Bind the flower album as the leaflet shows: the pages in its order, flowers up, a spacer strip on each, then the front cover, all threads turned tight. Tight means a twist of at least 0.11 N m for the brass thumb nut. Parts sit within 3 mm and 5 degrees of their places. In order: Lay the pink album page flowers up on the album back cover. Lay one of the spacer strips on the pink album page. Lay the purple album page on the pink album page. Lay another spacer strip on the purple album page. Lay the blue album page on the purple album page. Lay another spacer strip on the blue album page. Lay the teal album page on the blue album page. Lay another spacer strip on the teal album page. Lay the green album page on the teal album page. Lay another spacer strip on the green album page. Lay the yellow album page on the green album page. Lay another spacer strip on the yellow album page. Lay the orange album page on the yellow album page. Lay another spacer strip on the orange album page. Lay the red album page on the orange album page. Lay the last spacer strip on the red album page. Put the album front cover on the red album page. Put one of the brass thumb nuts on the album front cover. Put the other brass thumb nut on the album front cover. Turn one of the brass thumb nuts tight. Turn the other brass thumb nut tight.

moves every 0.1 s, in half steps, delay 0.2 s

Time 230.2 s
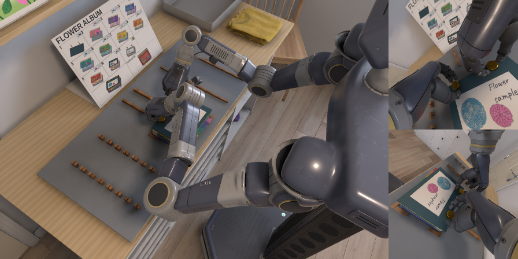C556 R502711427500600500462500408024t515527625i524567626m506566626r490540566l478539559e578686430 L487711403500600501591500459027t515475624i524433625m506432625r490460566l479461560e498670312

R503498498500476500500t500502500i500499500m500494500 L502500496497474499500t500496500i500506500m500504500
R503500498500492500500t500505499i499496499m500498499 Lt500496500i500501499m500504500
R502500499500502500500t500511497i499494498m500497497r500501498l501500498 L503500498498500501500t500501500i499500499m500505500
R503500501500512500500r500500497 L503500498498510501500t500496499i499505499m500501499e493492493
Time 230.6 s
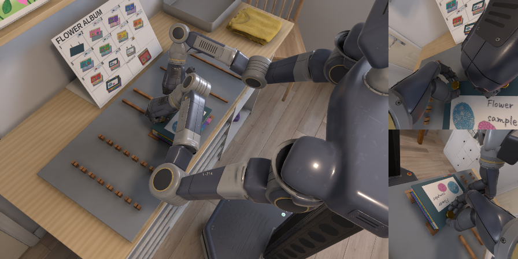C556 R502711427500600499491499400019t515529625i524564626m506562627r490540566l478539559e571678433 L487711403500600501599500488020t515471624i524437626m506436625r490460566l479461560e501672322

R503498501500528500500t500512497i499493498m500495498r500500497l501501497 L503500498500528500500t501491497i499508498m500503498r500500498l500500498
R502498499502548499500t501511497r500500497 L503498498500550500500t501489497i499509498m500504498r500500497
R503500498502570499500m500493498r500500497l501500498 L503500498499572498500t501491498r500500497l501500497e486490436
R503498498500586500500t502511497r500500497l500500498 L503498498499586498500t501490498r500500497
